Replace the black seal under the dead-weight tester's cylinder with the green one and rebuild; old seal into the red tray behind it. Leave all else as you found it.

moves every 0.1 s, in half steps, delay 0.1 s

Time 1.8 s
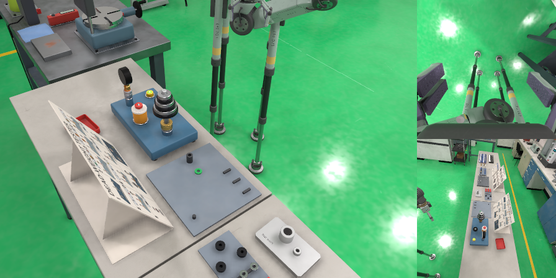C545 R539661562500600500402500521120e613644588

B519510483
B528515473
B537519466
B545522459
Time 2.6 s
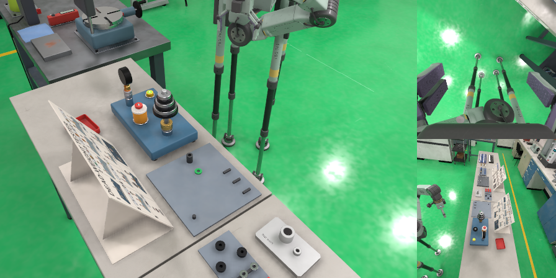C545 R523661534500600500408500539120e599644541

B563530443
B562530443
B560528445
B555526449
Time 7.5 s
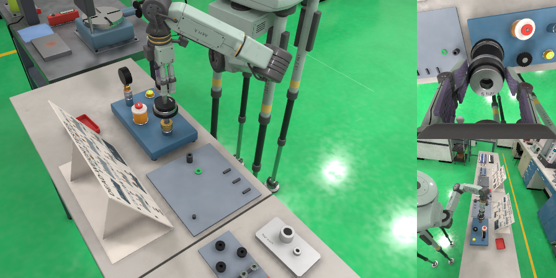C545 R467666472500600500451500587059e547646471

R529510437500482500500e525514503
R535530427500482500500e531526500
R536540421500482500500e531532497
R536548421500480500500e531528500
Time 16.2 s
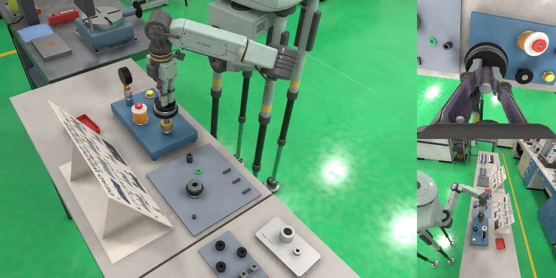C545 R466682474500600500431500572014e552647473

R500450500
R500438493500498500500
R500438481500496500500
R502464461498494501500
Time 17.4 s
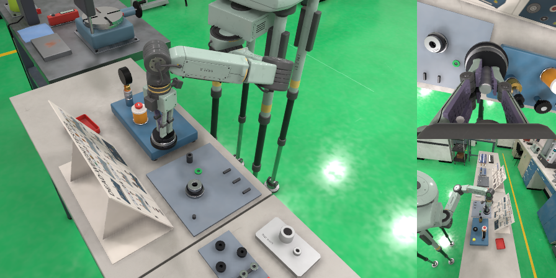C545 R467694442500600500423500564014e550657467

R501584452500494500500e500542486
R501572467500494500500e500536488
R500558481500494500500e502530492
R499536494e502518496
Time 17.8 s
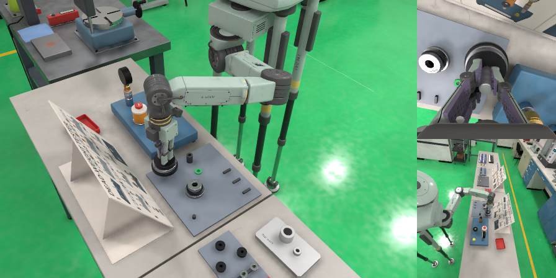C545 R467712434500600501420500560014e551666465

R498518501e502508499
R499508503e503502501
R501504502
R501500502
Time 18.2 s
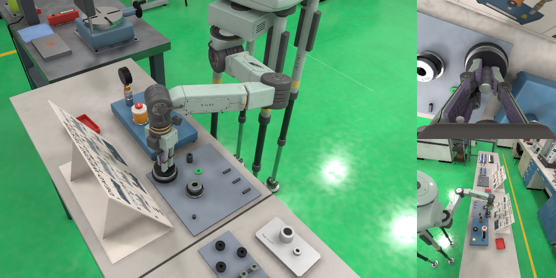C545 R467716434500600500420500560014e551667464

hold
R501496502500500500500
hold
R500492500
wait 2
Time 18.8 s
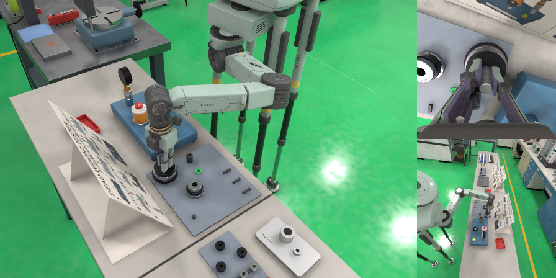C545 R467716434500600500420500560014e551667464

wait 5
R501490502500500500520
R501498502
hold
R500508500
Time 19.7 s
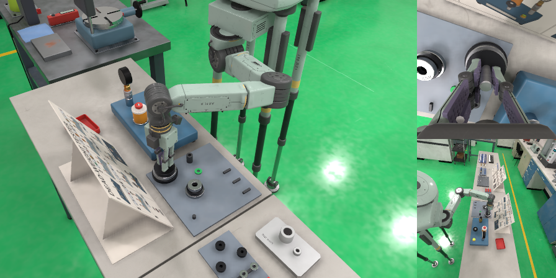C545 R467716434500600500420500560024e551667464

hold
hold
hold
R500488500
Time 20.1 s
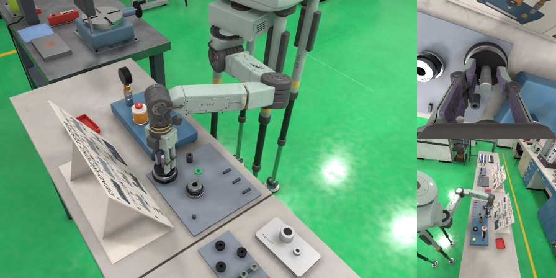C545 R467716434500600500420500560034e551667464

R502468499
R502448499
R500434500
R500426514
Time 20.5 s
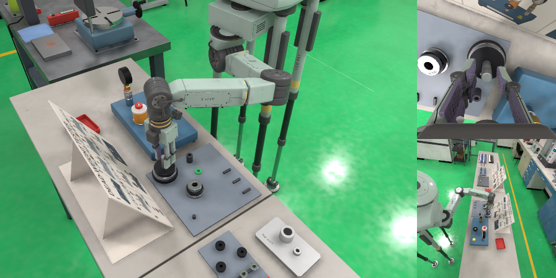C545 R467706434500600500420500560034e550663465

R499426536
R499424559
R498426577500502500500
R498434588
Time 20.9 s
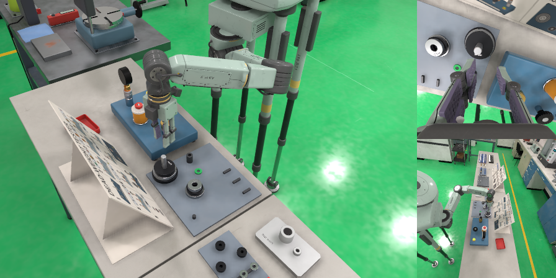C545 R467691445500600500420500560034e550655469

R497440598
R498458603e508464521
R496480604502502499500e506472517
R496512585e508490509
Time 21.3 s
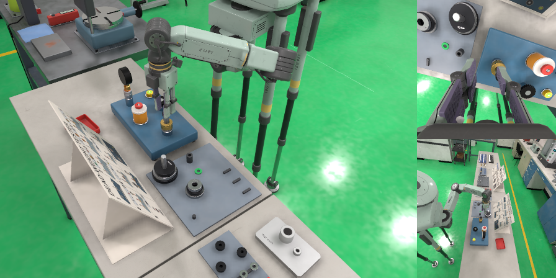C545 R466682469500600499421501561034e552647473

R498544553e512510500
R500558526e510520494
R499552510e509522492
R499542503e507520493
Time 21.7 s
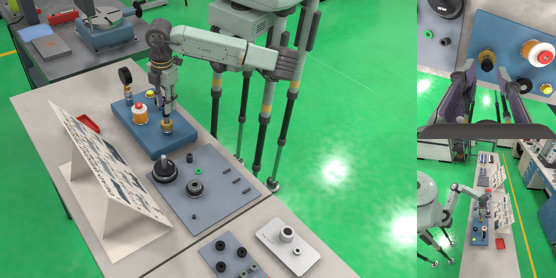C545 R466691474500600500421500561034e554650472

R500534500e506516494
R500524500
hold
hold
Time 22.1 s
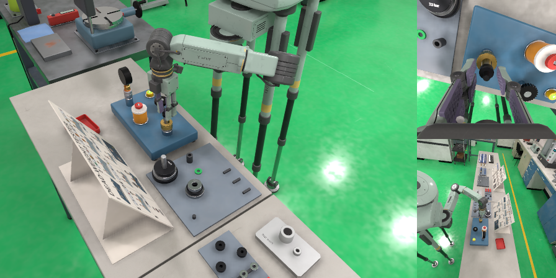C545 R466696474500600500421500561034e555652471

hold
R500500500500500500482
hold
hold
hold
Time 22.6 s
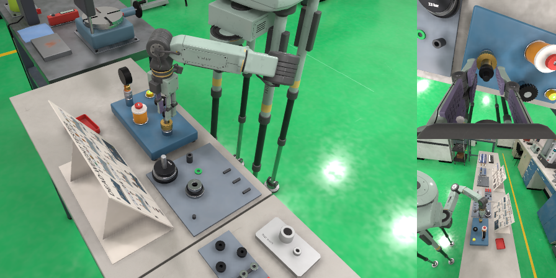C545 R466696474500600500421500561024e555652471

hold
hold
R500500500500500500491
hold
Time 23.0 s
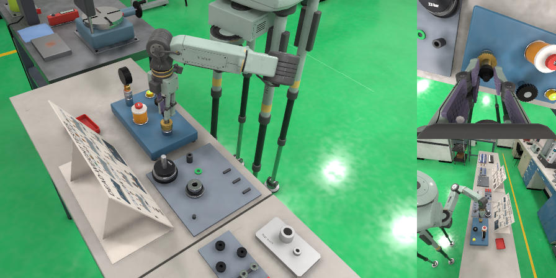C545 R466696474500600500421500561022e555652471

hold
hold
R500484500
R500468500
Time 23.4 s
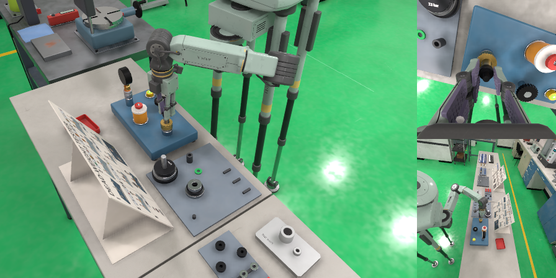C545 R466695474500600500421500561022e554652472

R500458500
R502460499
R510468489
R520482476
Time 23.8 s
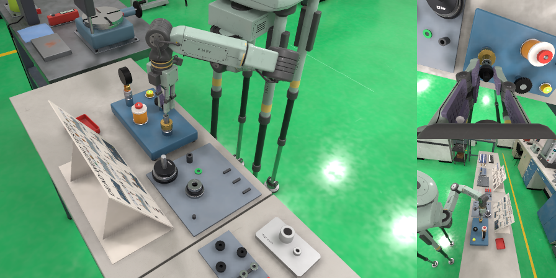C545 R467687473500600500421500561022e554649473

R536502456e531516509
R549522442e543528509
R554540436e546540507
R553550437e546544507
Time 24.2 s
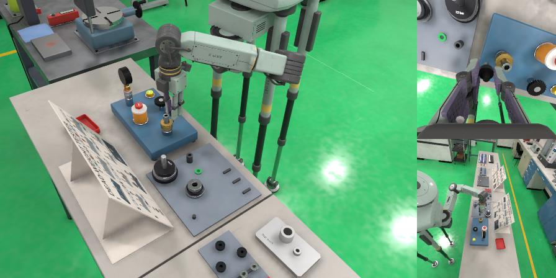C545 R477692461500600501421500561022e562655474

R550560441e542546507
R546564448e537546507
R533562463e529540505
R520558476e521534503
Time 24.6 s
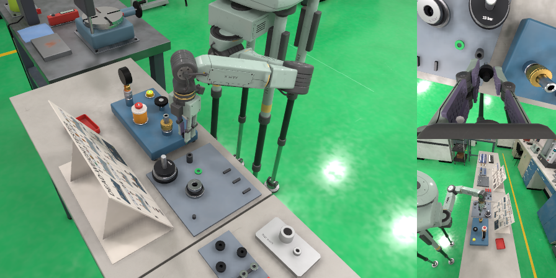C545 R485704451500600501421499561022e569664475

R508542490
R502528496
R500512500
hold
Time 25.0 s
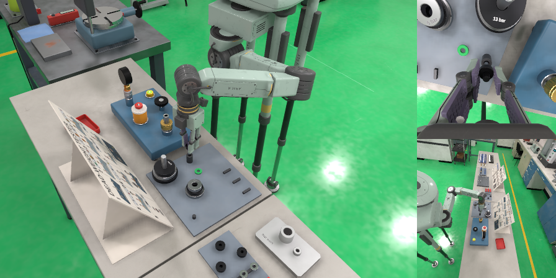C545 R486711450500600500421500561022e571668475

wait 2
R500500500
R500502500
R500506500
R500506500
R500506500
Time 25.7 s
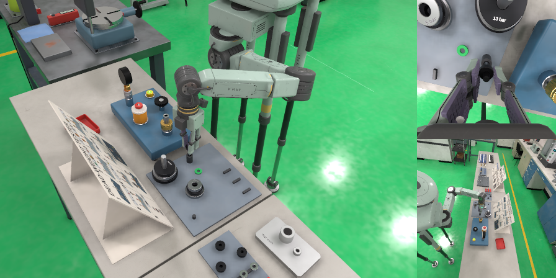C545 R486712450500600500421500561022e571668475

R500504500
R500506500
R500510500
R500510500
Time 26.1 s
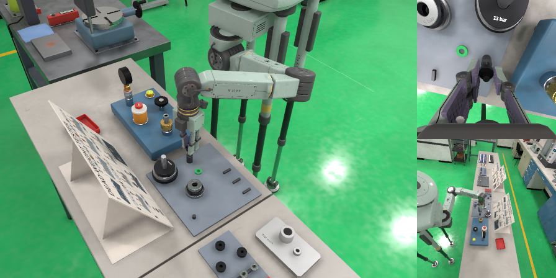C545 R486713450500600500421500561022e571669475

R500510500
R500510500
R500510500
R500510500
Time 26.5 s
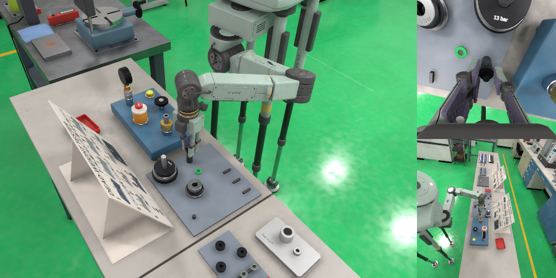C545 R486715450500600500421500561022e571670475

R500510500
R500510500
R500508500
R500510500
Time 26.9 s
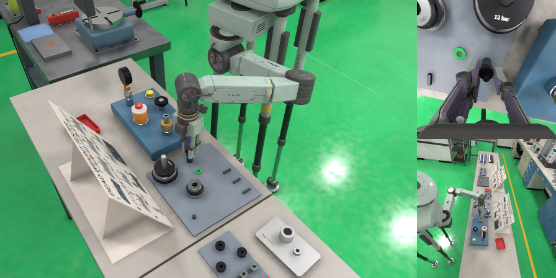C545 R486717450500600500421500561022e571671475

R500510500
R500508500
hold
hold
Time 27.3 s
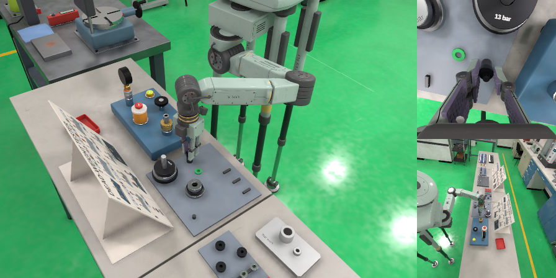C545 R486719450500600500421500561022e572672475

R500500500
hold
hold
hold
R500500500500500500512
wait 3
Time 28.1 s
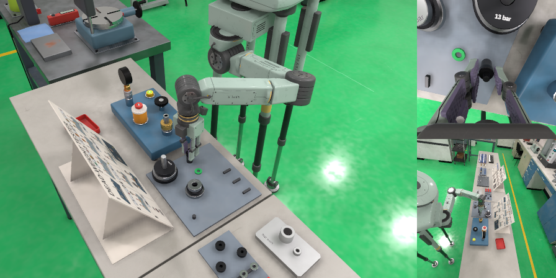C545 R486719450500600500421500561032e572672475

hold
hold
R500488500500500500518
R500476500
R500464500
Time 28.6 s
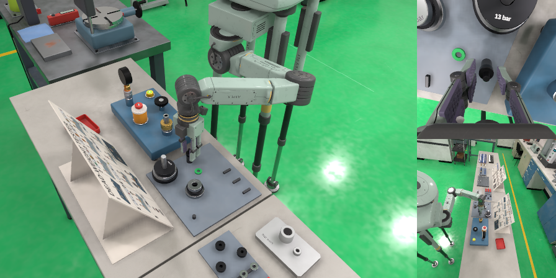C545 R486717450500600500421500561036e571671475

R498456501500504500500
R490440511500516500500e490454506
R480426524500528500500e482434509
R467418542500536500500e473440502
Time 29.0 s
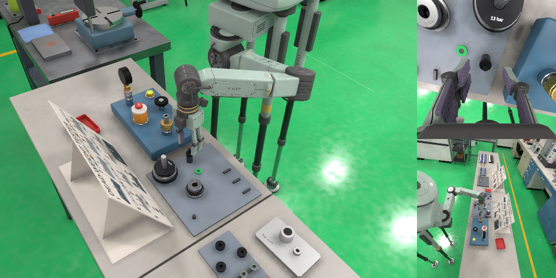C545 R485707451500600500426500567052e569662476

R455422553500538500500e463456493
R444436565500536500500e453464485
R440456570502536499500e448472481
R446494564502536499500e453492477
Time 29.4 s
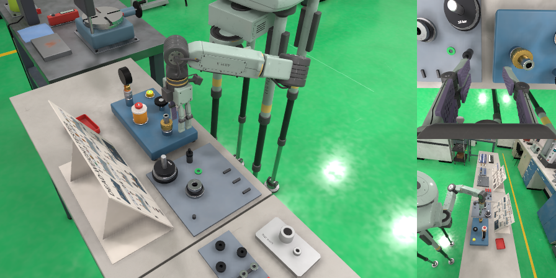C545 R475691464500600499446501584052e560653474

R452530556501536502500e461514475
R470560535501536502500e480534475
R486574518503534501500e491546477
R494570506501522502500
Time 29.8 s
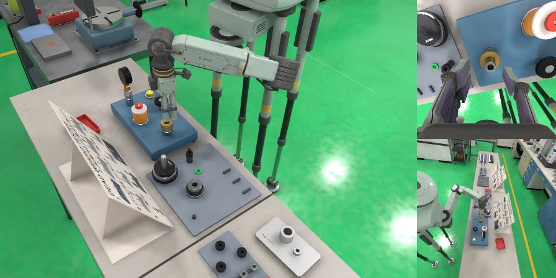C545 R467699474500600500471500596052e554659468

R498556501
R500530500500500500500
hold
R500500500
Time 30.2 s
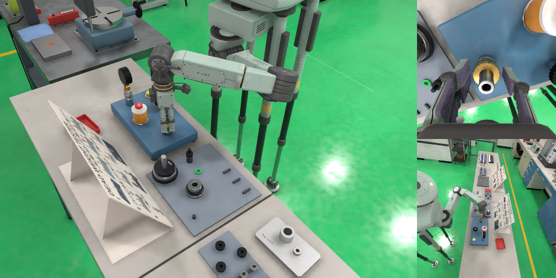C545 R466709474500600500477500597052e555663467

hold
R500500500500500500478
hold
hold
hold
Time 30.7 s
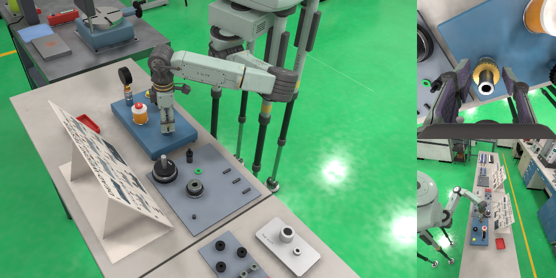C545 R466709474500600500477500597041e555663467

hold
hold
hold
hold
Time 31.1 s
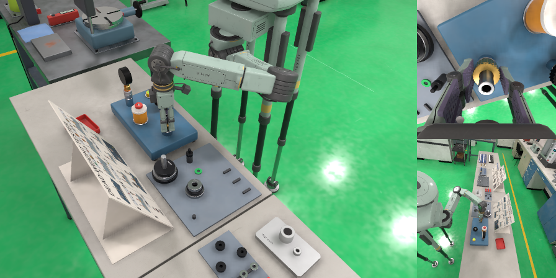C545 R466709474500600500477500597041e555663467

hold
hold
R500500500500488500500
R500500500500474500500
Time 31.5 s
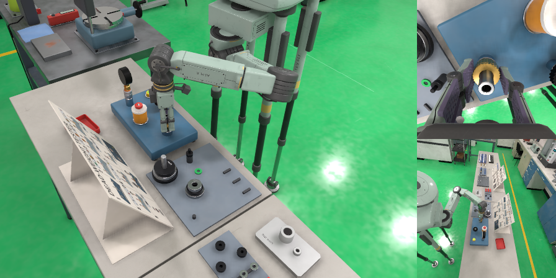C545 R466709474500600500475500597041e555663467

R500500500500452500500
R500500500500434500500
R500500500500414500500e508456521
R500500500500400500500e507468515
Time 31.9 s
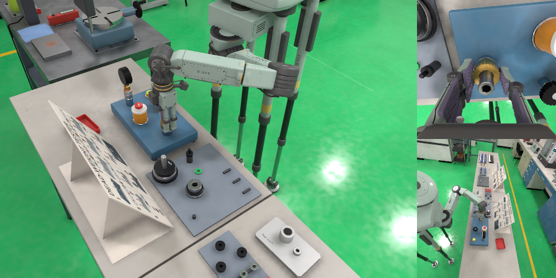C545 R466709474500600500436500577040e556657470

R500500500500394500500e503484508
R500500500500394500500e501498502
R500500500500394500500e502496503
R500500500500396500500e501506497
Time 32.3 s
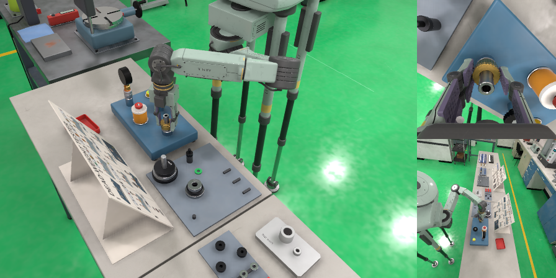C545 R466709474500600500401500510040e556655471

R500500500500394500500e501496502
R500500500500396500500e499502498
R500500500500394500500e500500500
R500500500500394500500e501506497
